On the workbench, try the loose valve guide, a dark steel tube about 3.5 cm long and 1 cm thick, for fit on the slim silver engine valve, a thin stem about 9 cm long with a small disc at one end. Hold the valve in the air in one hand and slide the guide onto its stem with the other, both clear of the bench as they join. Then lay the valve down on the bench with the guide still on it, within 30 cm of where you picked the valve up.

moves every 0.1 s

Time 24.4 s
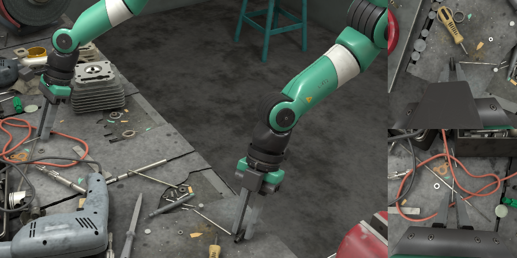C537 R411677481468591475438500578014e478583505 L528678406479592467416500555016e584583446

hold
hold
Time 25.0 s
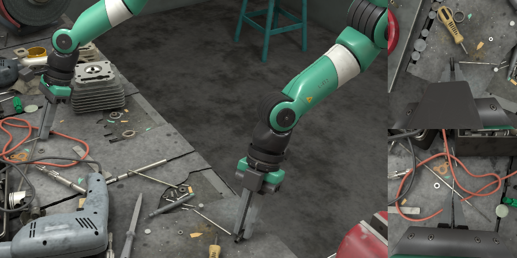C537 R412678481468591474437500578002e478583505 L528678406479592467416500555010e584583446

R502501500501497502500 L500499500
R502500499502494504500 L500498500
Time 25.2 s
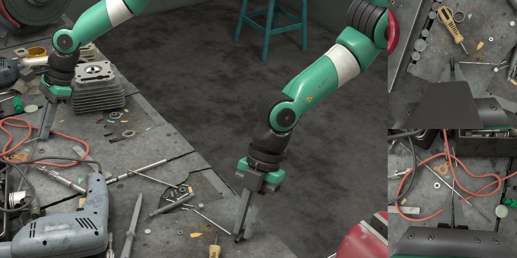C537 R412678481467591474436499577002e478583505 L528678405479592467416500555010e584583446

R503499498503491507500 L500497500
R502498499504491511500 L500497500
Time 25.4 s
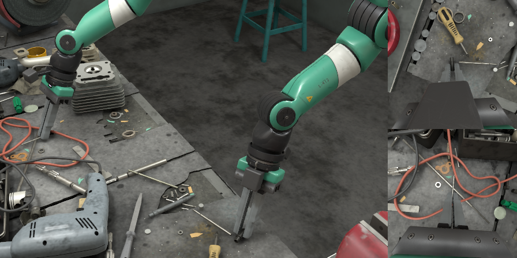C537 R412678480465590474432494573002e480583505 L528678406479592467416500555010e584583446

R502498499504494515500 L500496500
R501495499501500519500 L500496500
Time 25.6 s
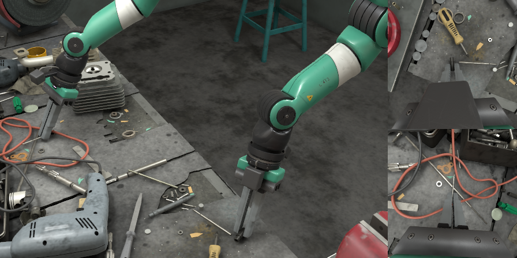C537 R412677480457587475431486571002e483584506 L528677405479592467416501555010e584583446

R500493498497505520500 L500495500
R500492497492508518500 L501496500
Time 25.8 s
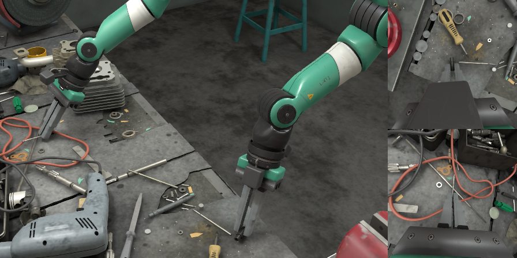C537 R412676480447581475435480573002e488585507 L528676406479592467416501555010e585583447

R499493497489511514500 L500496500
R499494500489512511500 L500496500
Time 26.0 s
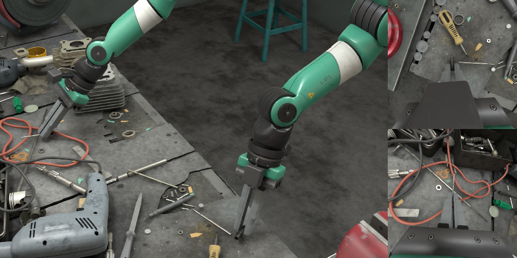C537 R412675479439574473442480579002e491585507 L528675405479592467416500555010e585583447

R499495503490513509500 L500496500
R499496505494513508500 L500495500
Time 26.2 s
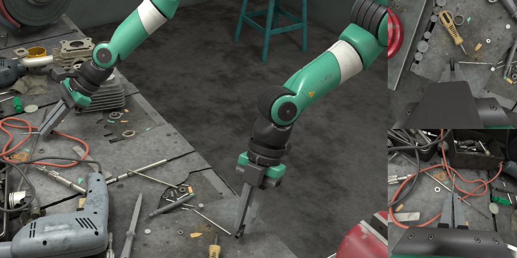C537 R412674480434571474447481583002e492585507 L528675406479592467416500555010e586583447

R498497505496513507500 L500495500
R498499505500512505500 L500495500
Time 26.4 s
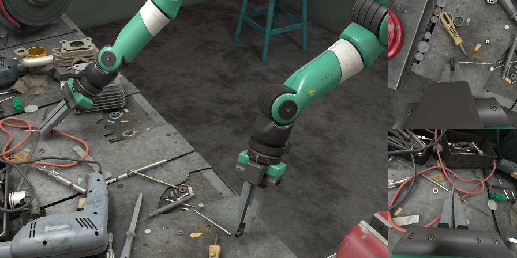C537 R412674481428566478456481588002e493585507 L528674406479592467416500555010e586582447

R497499505502513502500e496500496 L500495500500500501500e503499502
R496499505504514499500 L499493499
